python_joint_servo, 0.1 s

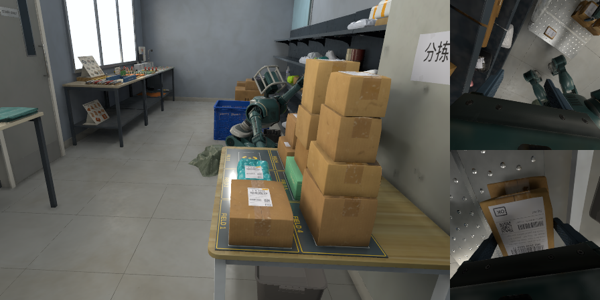R joints 51 53 -105 39 116 -43 -56, 398 -556 246, 0 1 -100, 56 -83 -1, 110. L joints 139 4 -111 50 138 -111 3, 459 48 935, -2 2 -100, -68 -74 0, 84. Torso joints 22. Base. Camera 1063 -2306 1307, -50 80 -34, 84 54 3
right.servo_j([0.896, 0.919, -1.837, 0.679, 2.029, -0.759, -0.983])
right.gripper.move(0.110)
left.servo_j([2.428, 0.069, -1.946, 0.874, 2.417, -1.944, 0.048])
left.gripper.move(0.084)
torso.move(0.022)
base.move(0.000, 0.000, 0.000)

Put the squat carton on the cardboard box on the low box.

right.servo_j([0.879, 0.901, -1.825, 0.647, 2.038, -0.758, -0.999])
